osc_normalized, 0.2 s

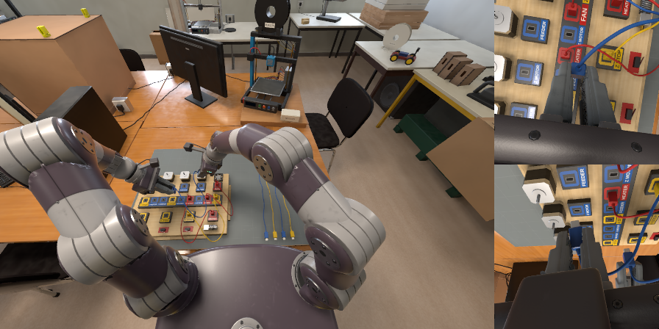R 437 172 184, 11 49 -87, -99 -1 -13, 14. L 368 287 176, 5 -52 -85, -100 1 -6, 14. Base. Camera 16 0 764, 62 -2 -78, -3 -100 0

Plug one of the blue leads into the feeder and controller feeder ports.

[0.059, 0.059, -0.222, 0.117, 0.124, -0.004, 1.00, 0.059, 0.036, -0.187, -0.095, 0.046, -0.004, 1.00, 0.000, 0.000, 0.000]
